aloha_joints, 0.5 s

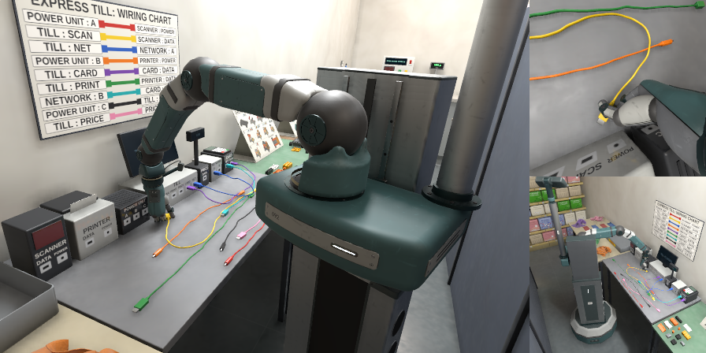R joints 88 76 61 43 -142, 44 -623 807, -36 -48 -80, 48 64 -60, 0, tips 51 50 113, 21 44 119, 5 37 70. Torso joints 752. Base. Camera 522 288 1343, -68 -64 -36, -70 72 5
[1.544, 1.335, 1.066, 0.743, -2.475, 0.00, 0.051, 0.050, 0.113, 0.021, 0.044, 0.119, 0.005, 0.037, 0.070, 0.752, 0.000, 0.000, 0.000]

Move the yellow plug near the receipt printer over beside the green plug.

[1.544, 1.303, 1.092, 0.748, -2.475, 0.00, 0.047, 0.051, 0.114, 0.021, 0.045, 0.120, 0.006, 0.037, 0.071, 0.752, 0.000, 0.000, 0.000]
